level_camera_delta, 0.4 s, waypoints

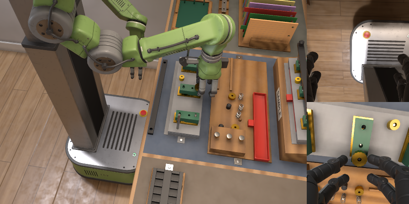R 164 800 602, 1 100 1, 1 -1 100, 32, tips 19 -24 147, 18 24 147, -18 23 146, -18 -23 146. L -74 1090 955, 0 100 0, -16 0 -99, 126, tips 18 74 147, 18 -74 147, -18 -74 147, -18 74 147. Base. Camera 1692, -1 83 56, 100 1 0

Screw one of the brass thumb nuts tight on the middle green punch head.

R500500502499502501492t500505500i500495500m500495500r500504500 L500501500 B500500500
